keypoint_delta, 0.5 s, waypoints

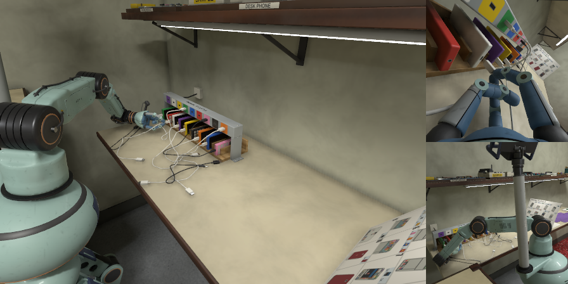R -252 481 1135, 97 5 -25, -24 -17 -96, 11, tips 0 29 103, 4 -2 141, -6 -3 142. Base. Camera 536, 0 46 89, 100 -1 0

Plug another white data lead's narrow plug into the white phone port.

R508503503502501503500498494t500501500i487497492m513499492 B500500500
